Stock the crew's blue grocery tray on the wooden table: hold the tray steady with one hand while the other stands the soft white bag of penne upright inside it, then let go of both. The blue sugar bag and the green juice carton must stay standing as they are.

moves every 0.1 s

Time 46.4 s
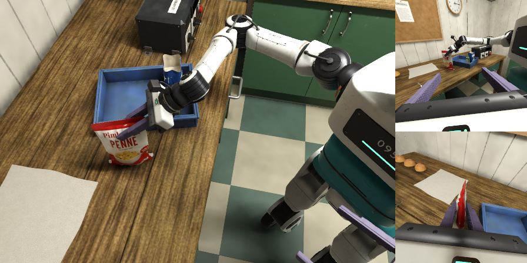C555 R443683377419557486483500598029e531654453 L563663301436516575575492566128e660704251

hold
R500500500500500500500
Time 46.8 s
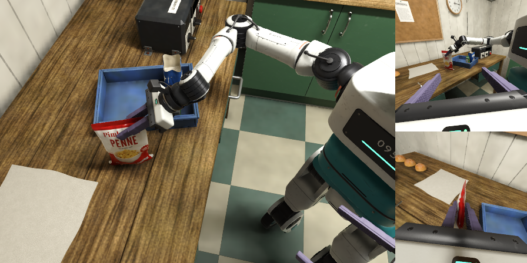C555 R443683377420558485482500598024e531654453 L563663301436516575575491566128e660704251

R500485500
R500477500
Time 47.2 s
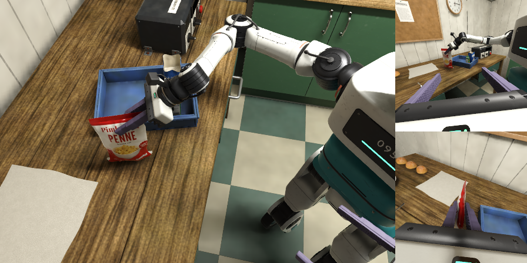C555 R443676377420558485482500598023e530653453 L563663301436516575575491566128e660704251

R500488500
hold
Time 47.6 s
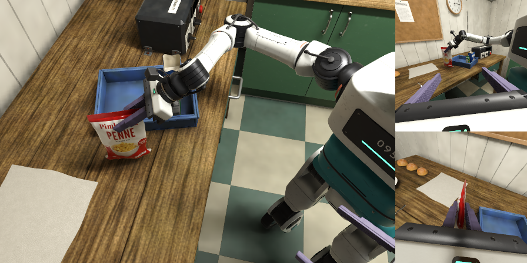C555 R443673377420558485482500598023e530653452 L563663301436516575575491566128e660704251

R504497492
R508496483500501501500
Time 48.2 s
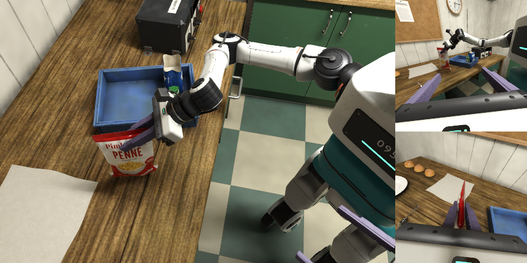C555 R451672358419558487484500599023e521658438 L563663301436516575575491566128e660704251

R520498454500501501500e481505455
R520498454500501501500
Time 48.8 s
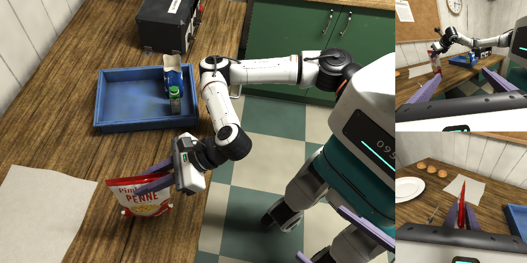C555 R463672330419557489487500599023e512655409 L563663301436516575575491566128e660704251

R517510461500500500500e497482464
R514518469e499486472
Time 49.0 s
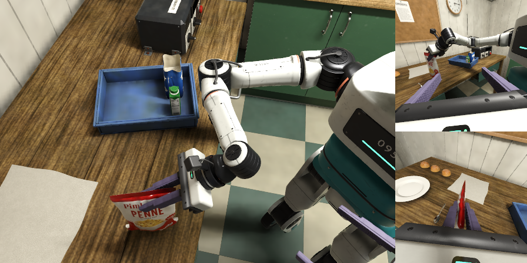C555 R467675319419557490487500599023e511651401 L563663301436516575575492566128e660704251

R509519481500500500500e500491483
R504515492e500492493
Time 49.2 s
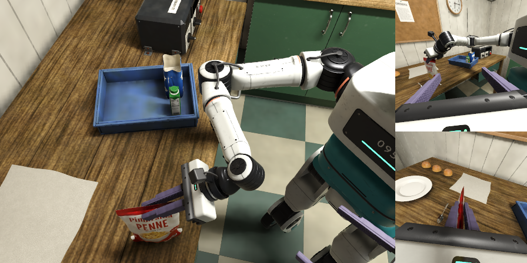C555 R468677316418556490488500599017e511649396 L563663301436516575575492566128e660704251

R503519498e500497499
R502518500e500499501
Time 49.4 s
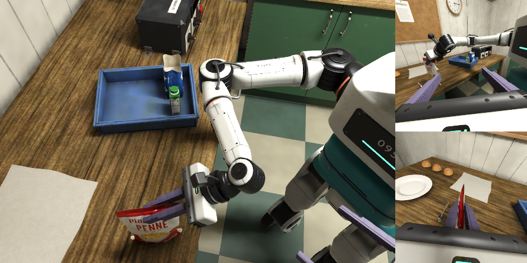C555 R468680316418556490488500599020e511648396 L563663301436516575575492566128e660704251

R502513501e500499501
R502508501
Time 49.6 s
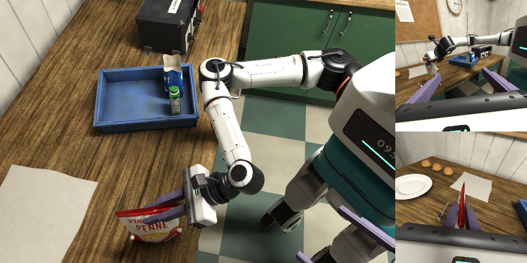C555 R468681316418556490488500599021e511647396 L563663301436516575575492566128e660704251

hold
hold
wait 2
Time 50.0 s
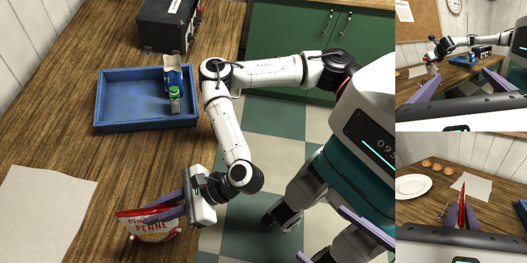C555 R468681316418556490488501599022e511647396 L563663301436516575575492566128e660704251

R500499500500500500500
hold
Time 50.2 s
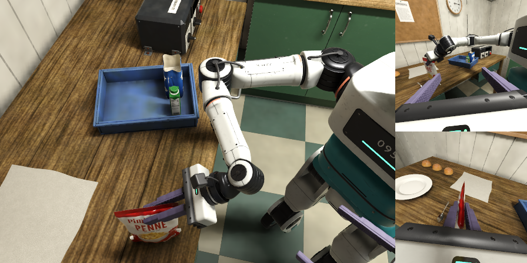C555 R468680315417555490488501599020e511647396 L563663301436516575575492566128e660704251

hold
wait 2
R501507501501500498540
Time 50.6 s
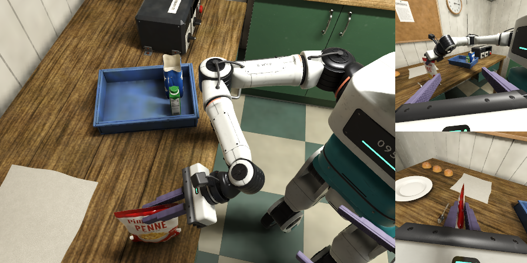C555 R468680315417554489488501599020e511646396 L563663301436516575575492566128e660704251

R501507501501500498540
R501507501501499498540
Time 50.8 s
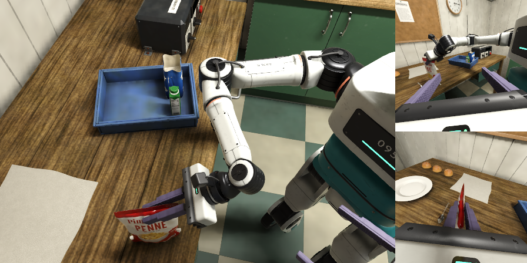C555 R468680315417555490488501599032e511646396 L563663301436516575575492566128e660704251

R501507501501499498540
R500502501500500499528
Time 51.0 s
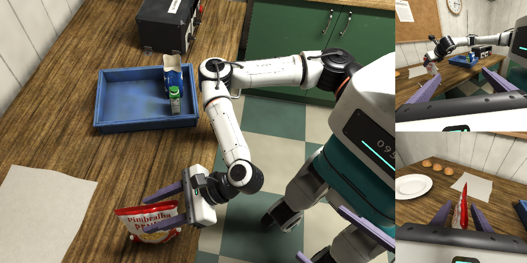C555 R468681315418556489487501599069e511647397 L563663301436516575575491566128e660704251

hold
hold
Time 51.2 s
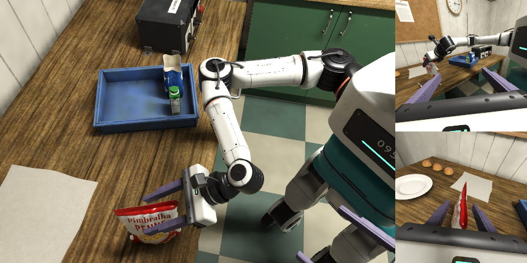C555 R468681315418556489488501599070e511647397 L563663301436516575575492566128e660704251

hold
hold
hold
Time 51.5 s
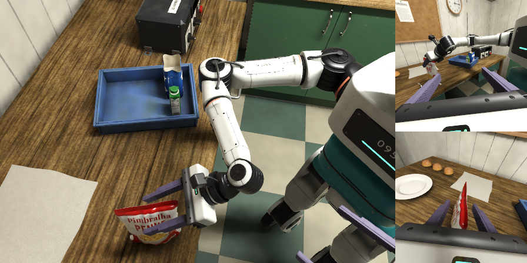C555 R468681315418556489488501599070e511647397 L563663301436516575575492566128e660704251

R501492501501500499500
R502482501501500498500 L498500501
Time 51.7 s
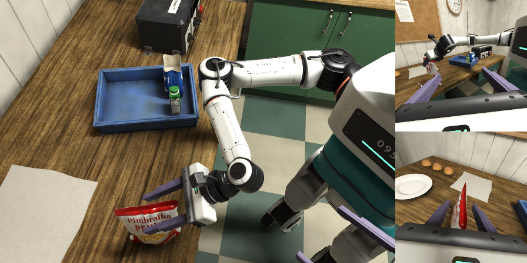C555 R468679316418557490488500599070e511646397 L563663301436516575575491566128e660704251

R501466500 L490501503499496499500
R499456502e501473500 L480502505498492497500
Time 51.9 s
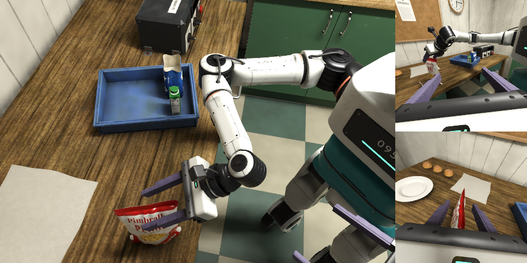C555 R469671316419558490488500599070e511643396 L560663302433518572572491569128e659704251

R494457514e502467511 L470502508497488495500
R488467526500501500500 L462502510497485494500
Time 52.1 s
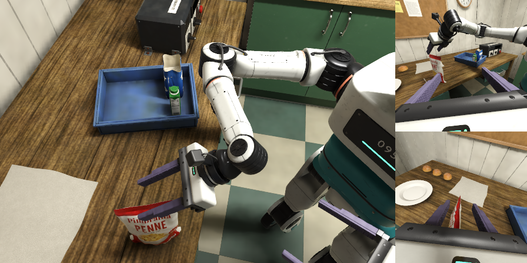C555 R468663318419557490488500599070e511636399 L555664303429521567567490574128e654703249

R477489531 L459502512497484494500
R468508533 L459502511496484494500
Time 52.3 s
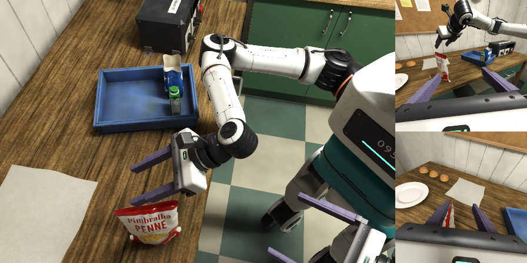C555 R461661327419558490488500599070e511635405 L544664307421528555555489583128e645701248

R466519535 L460502510496484494500
R470521538500500499500 L461502510497483494500
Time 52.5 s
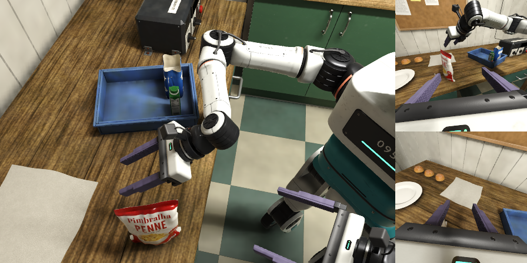C555 R454665335419558490488500599070e512637413 L535665309417533545544490589128e634700249

R474521540 L461502510497483494500
R477521541e510509538 L461502509496484494500
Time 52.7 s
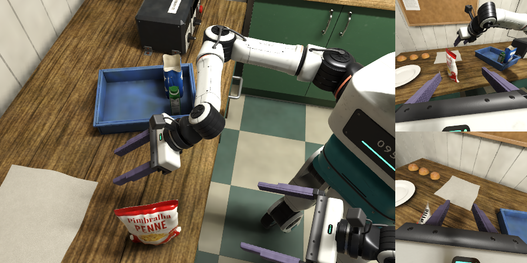C555 R448670344419558490488500599070e513640422 L526665311413537533532490594128e622698254

R480521543500501500500e512508537 L462503509496484494500
R483521545e514507537 L463502510496483494500e453485532
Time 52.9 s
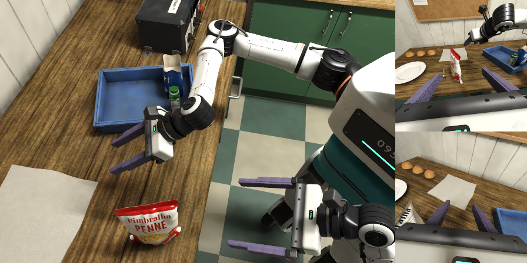C555 R444674353419559491489500599070e516642430 L518666313412542521520492598128e612695259

R486520546 L462502511496483494500e455479530
R489520547500500499500 L462503511496484494500e459468520
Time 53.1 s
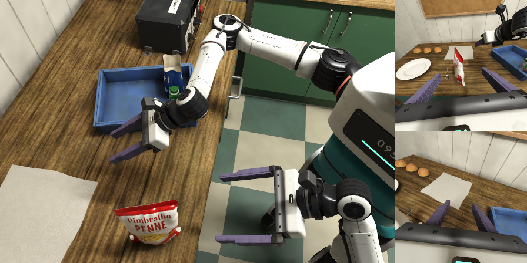C555 R441679364419559491489500599070e520643438 L509666316412547509507494600128e602690266

R492520547 L463503510497484494500e462460516
R495520548 L464502509497485494500e465457517
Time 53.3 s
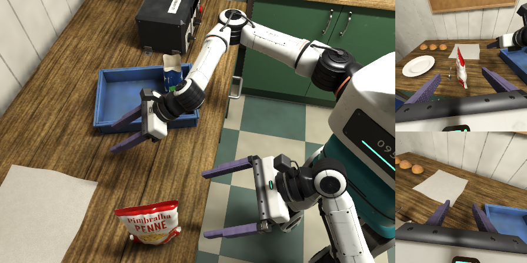C555 R440683374420559491489500599070e525645446 L501666318414550497495497600128e593682269

R497519549 L470501508497487495500e473461516
R498519549 L478501506498490497500e481469514
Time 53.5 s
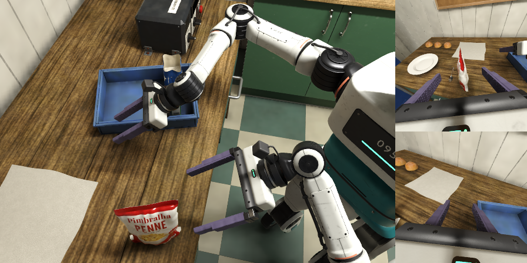C555 R439686382420559491489500599070e531645454 L496666319416553490487499599128e587673273

R500518548501501499500 L488501503499495498500e491483507
R501517547
